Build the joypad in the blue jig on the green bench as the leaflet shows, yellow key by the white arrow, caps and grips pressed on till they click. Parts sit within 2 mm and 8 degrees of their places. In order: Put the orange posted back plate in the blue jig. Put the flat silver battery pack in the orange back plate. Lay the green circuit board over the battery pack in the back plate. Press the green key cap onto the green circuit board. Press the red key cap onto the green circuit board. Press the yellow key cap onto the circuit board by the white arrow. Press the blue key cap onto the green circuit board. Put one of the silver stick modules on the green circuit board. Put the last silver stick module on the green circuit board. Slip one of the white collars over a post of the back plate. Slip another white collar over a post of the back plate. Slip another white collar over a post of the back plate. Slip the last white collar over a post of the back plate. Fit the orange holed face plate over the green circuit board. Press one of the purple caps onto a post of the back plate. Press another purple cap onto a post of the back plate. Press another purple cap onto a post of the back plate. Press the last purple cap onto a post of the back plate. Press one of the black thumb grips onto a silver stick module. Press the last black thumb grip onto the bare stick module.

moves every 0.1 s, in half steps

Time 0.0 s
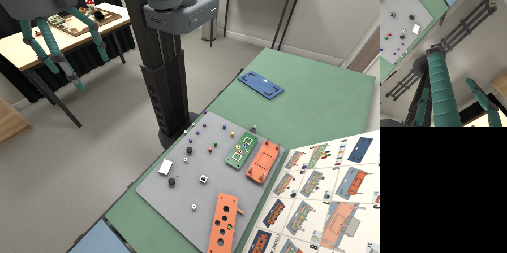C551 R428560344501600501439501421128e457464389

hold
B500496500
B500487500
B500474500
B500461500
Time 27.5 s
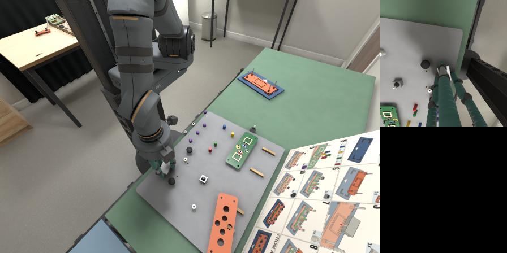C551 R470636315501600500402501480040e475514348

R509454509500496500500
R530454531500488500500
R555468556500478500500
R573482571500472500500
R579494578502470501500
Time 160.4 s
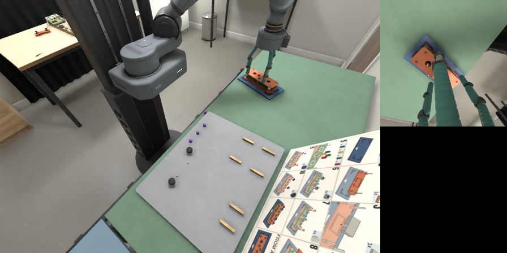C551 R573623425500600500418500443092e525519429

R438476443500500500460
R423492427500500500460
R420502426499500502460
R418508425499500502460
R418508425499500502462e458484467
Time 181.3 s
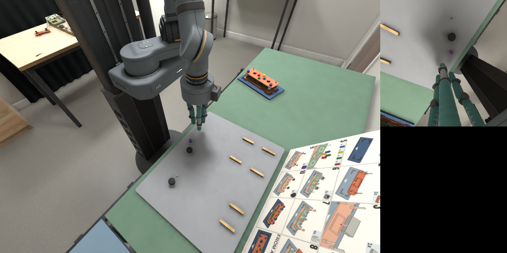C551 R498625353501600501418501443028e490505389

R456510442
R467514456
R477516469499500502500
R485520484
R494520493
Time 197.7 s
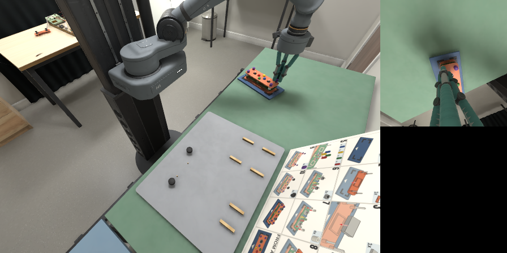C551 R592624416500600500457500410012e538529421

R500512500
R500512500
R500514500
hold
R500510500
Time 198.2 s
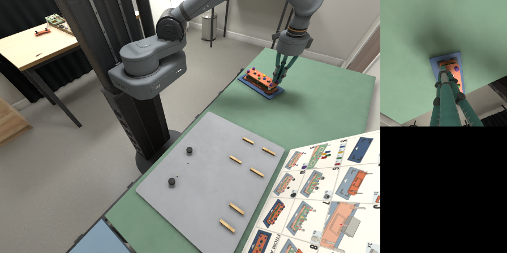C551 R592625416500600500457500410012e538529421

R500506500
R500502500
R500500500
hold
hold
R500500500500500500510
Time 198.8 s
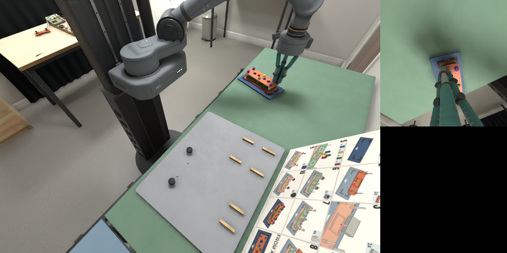C551 R592625416500600500457500410012e538529421

R500500500500500500509
hold
hold
hold
hold
R492482494
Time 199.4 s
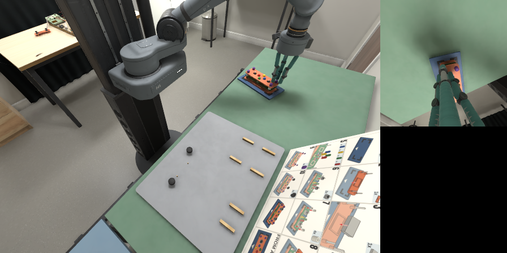C551 R592625416500600500457500410021e538529421

R479466484500500500519
R452468460
R429484443e452462480
R419496432e445464477
R415502432e448468474
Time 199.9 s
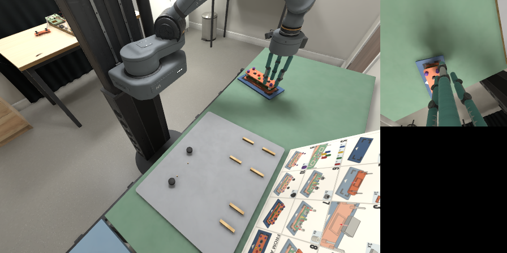C551 R579620404501600500457500410040e527519417

R414506429
R414506429
R414506429
R414506429
R412506429
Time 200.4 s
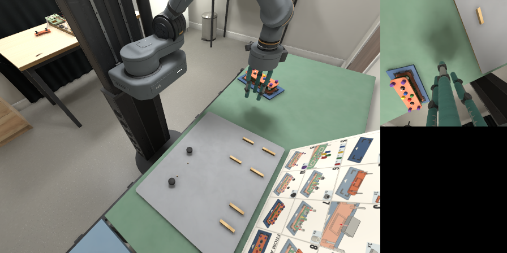C551 R555621386501600500457501410040e514512408

R414504429501502503500
R414504429
R414506429
R414506429498500504500e465494466
R414506429e468498465
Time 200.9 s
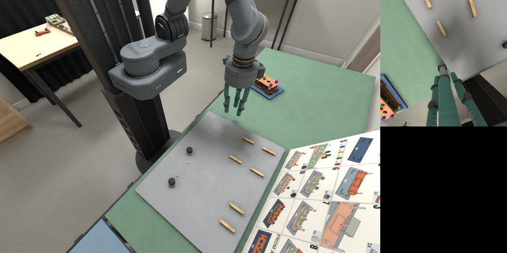C551 R532623367501600501457501410040e503508398

R413506431e468498459
R414506429e466502458
R414506429e467502456
R414504429
R417504431
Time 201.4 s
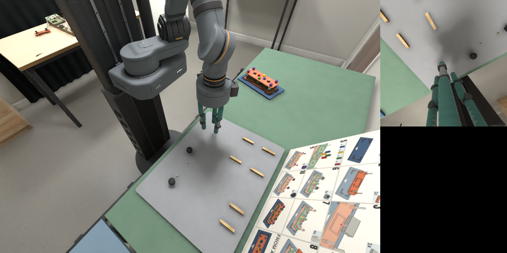C551 R509624348501600501457501410040e494508386

R422506435
R432508447
R445510457
R460512468
R471516476
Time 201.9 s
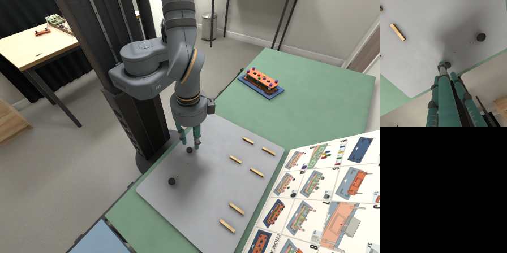C551 R493626334500600501457501410040e488510375

R484520486
R494520495
R498514499
hold
hold
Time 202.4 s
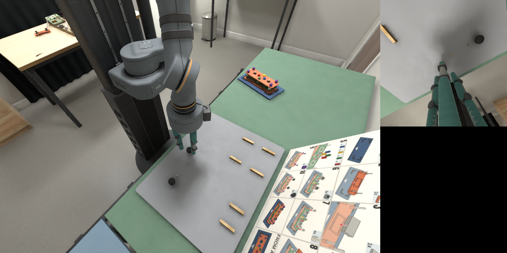C551 R491630332500600501457501410040e487513371

hold
hold
R500514500
R500528500
R500528500
R500520500
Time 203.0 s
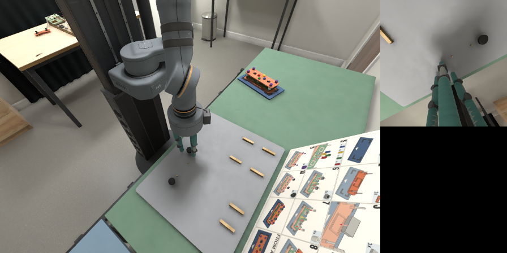C551 R491635332500600501457501410040e487515369

R500510500
R500504500
hold
R500500500500500500474
hold
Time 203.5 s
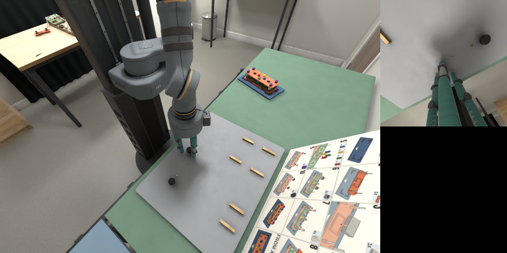C551 R490636332500600501457501410039e487516368

hold
hold
hold
hold
hold
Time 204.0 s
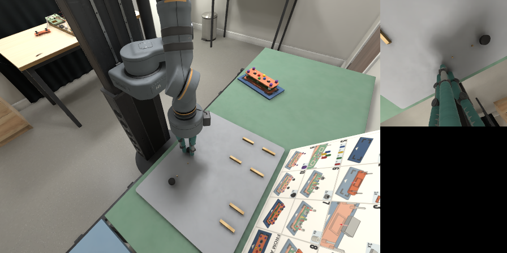C551 R491636332500600501457500410020e487516368

hold
R500500500500500500490
hold
hold
hold
hold
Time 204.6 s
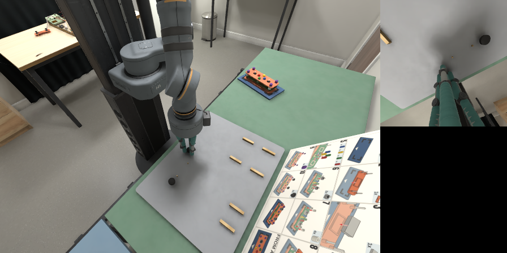C551 R491636332500600501457500410019e487516368

R501476503
R507454508500500500504
R529452527
R554464549
R574476565
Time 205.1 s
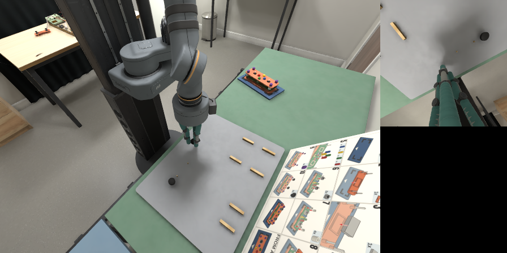C551 R497627338500600500457500410019e490510377

R579484572
R582490575e527498561
R582492575e526500558
R582492575
R583492573501498498500
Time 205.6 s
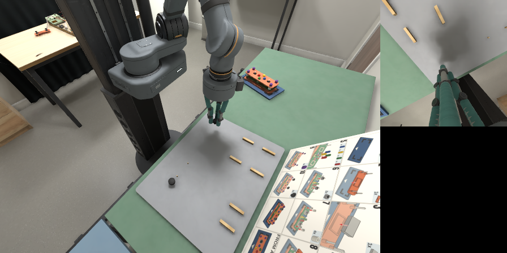C551 R518624358499600500457499410019e498508393

R583492573
R583490573
R582490575
R582492575
R583492573
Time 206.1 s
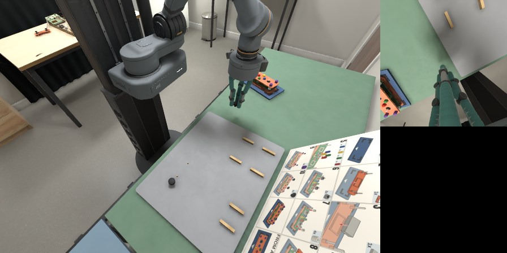C551 R540621378499600500457499410019e507508405

R583492573
R582492575
R582492575
R581492573e534524536
R581492573
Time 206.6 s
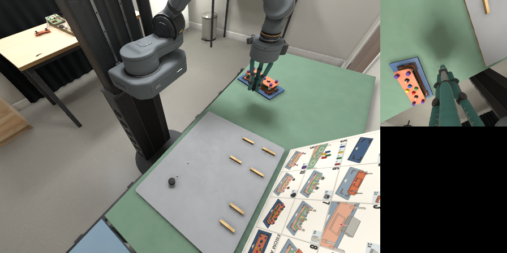C551 R562619398498600500457499410019e517513415

R579492572
R576492568
R566496557
R553500547
R540506534
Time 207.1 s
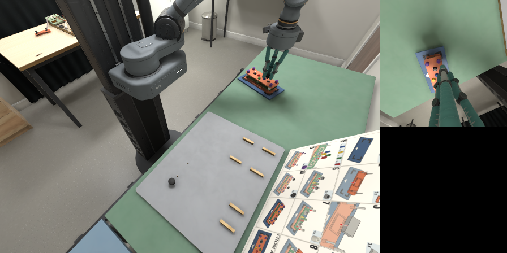C551 R580617415498600500457499410019e528520422

R529512524
R517518515
R508520506
R504512502
R500504500501500498490
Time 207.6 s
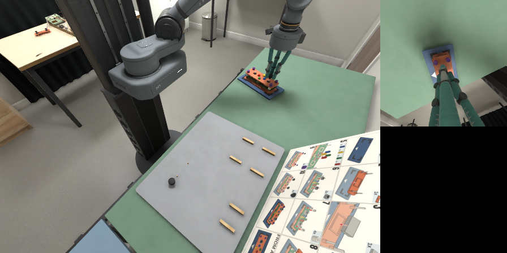C551 R585621419499600500457500410020e532523424

hold
hold
hold
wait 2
R498502499
R498504499
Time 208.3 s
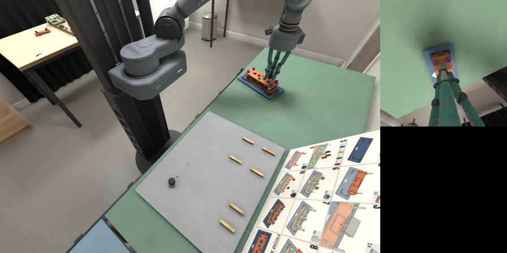C551 R584622419500600500457500410021e531523424

R500506500
R499506502
R500508500
R500508500
R500510500
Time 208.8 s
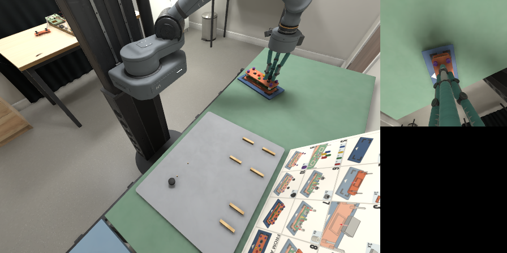C551 R584624419500600500457500410021e532524424

R500512500
R500512500
R500512500
R500516500
R500522500
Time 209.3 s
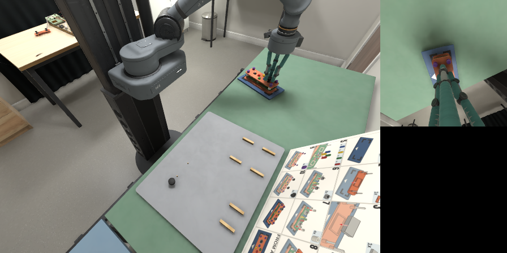C551 R584625419500600500457501410021e532525424

hold
R500516500
R500512500
R500508500
R499504502
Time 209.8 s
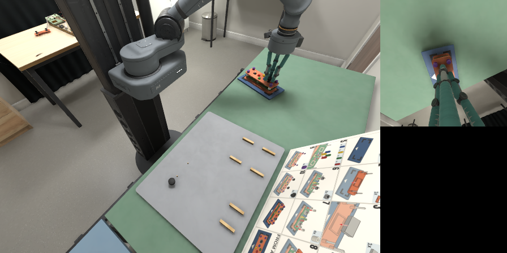C551 R584625419500600500457500410021e532525424

R499500502
hold
R500498500
hold
hold
hold
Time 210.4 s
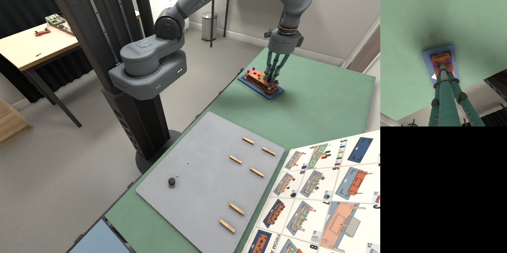C551 R584625419500600500457500410021e532524424

R498500499500500500510
hold
R500500500
hold
hold
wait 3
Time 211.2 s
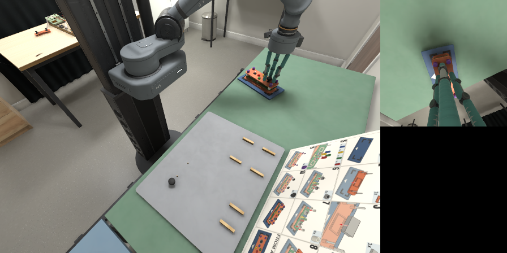C551 R584625419500600500457500410031e532524424

R495478496
R486458487500504500509
R465462462500514500500
R441478437502524501500e457470474
R426494422502530501500e450476470
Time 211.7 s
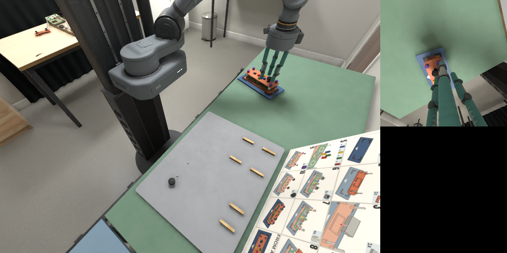C551 R577618411500600501449501414040e525518420

R423502418499532502500e455478468
R421506417499532502500
R422506416499532502500
R420506415499532502500
R421506417499532502500
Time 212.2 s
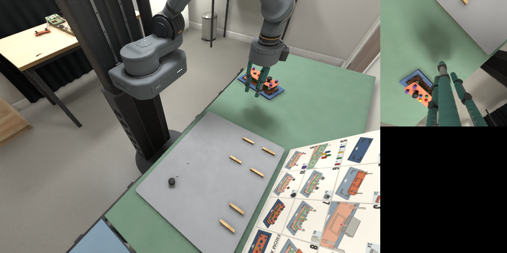C551 R556619389501600501426502433040e513512411

R421506417499530502500
R421506417498530504500
R421506417498532504500
R422506416499532502500
R422506416499532502500
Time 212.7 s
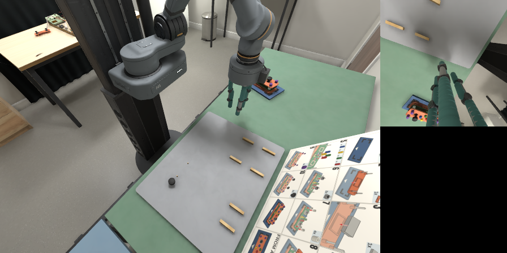C551 R535620366501600501409501458040e504509399

R421508417499532502500e472504452
R423508418499530502500e471512453
R421506417499530502500e473508448
R419506417499530502500e472508445
R422506416499528502500
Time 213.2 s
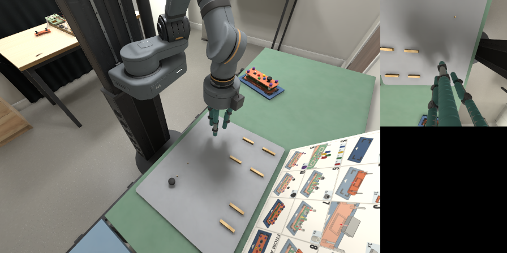C551 R514622344501600501401501485040e496511385

R421506417499516502500
R420506419
R421506417
R421506417
R424506421
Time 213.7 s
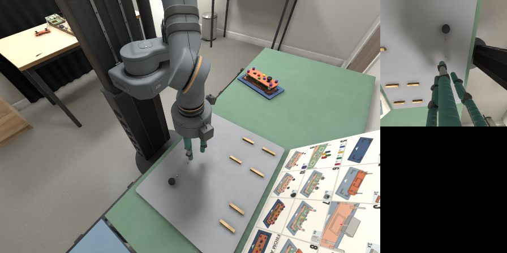C551 R493624322500600502400500492040e488514367

R427506424
R438508434
R450510446
R465514462
R473516472
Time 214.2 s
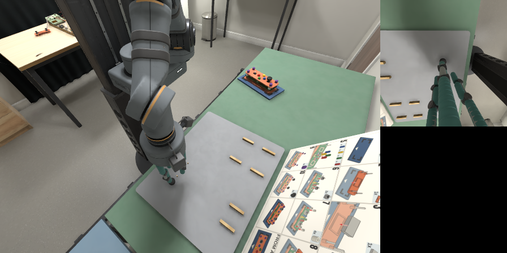C551 R478626306500600502400501492040e481519353

R485520484
R493520492
R499514497
hold
hold
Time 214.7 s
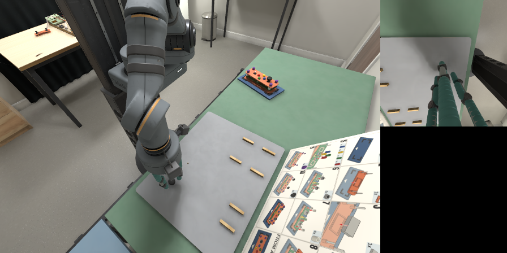C551 R476630303500600501400500492040e480522350

hold
hold
R503514499
R503528497
R503530497e501522498
R501520498497500501500e501516498
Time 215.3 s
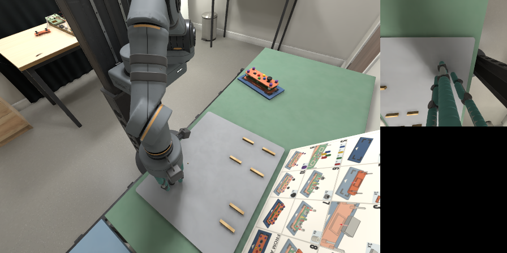C551 R477635303500600501400500492040e480525349

R499510502e500508500
hold
hold
R500502500500500500474
R500500500
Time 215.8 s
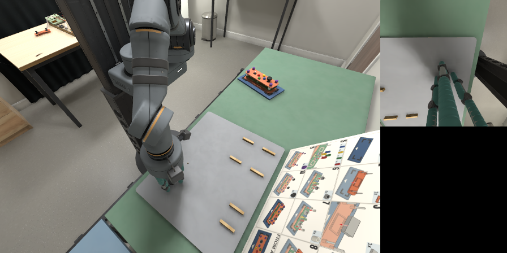C551 R477636303500600500400500492039e480526349

hold
hold
hold
hold
hold
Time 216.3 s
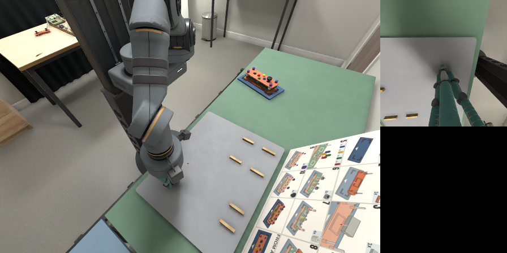C551 R477636303500600500400500492021e480526349

hold
R500500500500500500490
hold
hold
hold
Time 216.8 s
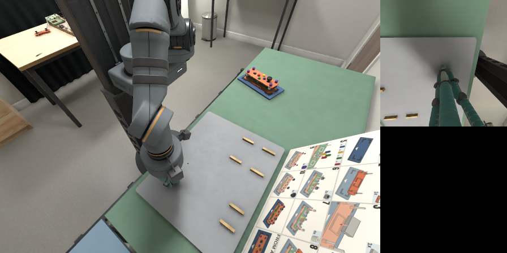C551 R477636303500600500400500492019e480526349

hold
R502478501
R506456507500500500504
R523452532
R545462560
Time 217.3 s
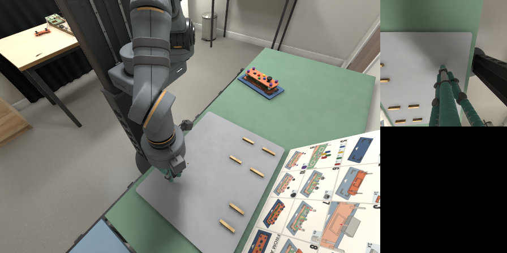C551 R479629305500600500400500492019e481521354

R558476580
R564486587
R565492589
R566494590
R566494590
